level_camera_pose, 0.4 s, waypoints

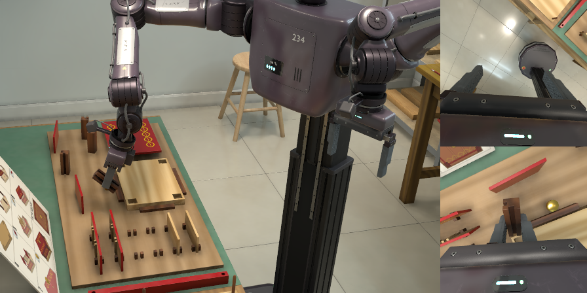R -249 1003 1583, -30 96 2, 3 -1 100, 23. L 323 679 1203, 0 100 0, -74 0 68, 110. Base. Camera 1103, 3 48 87, 100 -6 0
R438751646470596502503499600023 L581670551500600500426500568110 B500500500

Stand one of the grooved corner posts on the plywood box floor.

R444751652448583482466500594000
